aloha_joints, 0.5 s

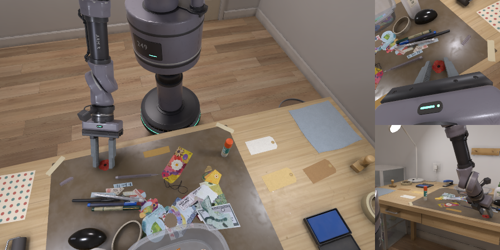R joints -12 64 94 148 25 8, 657 173 17, 61 29 -73, 43 -90 0, 40. Torso joints 116. Camera 777 525 668, -50 -25 -83, -49 87 4
[-0.205, 1.110, 1.643, 2.583, 0.436, 0.135, 0.36, 0.116]

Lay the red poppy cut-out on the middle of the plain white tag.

[-0.248, 1.028, 1.750, 2.647, 0.454, 0.082, 0.34, 0.116]
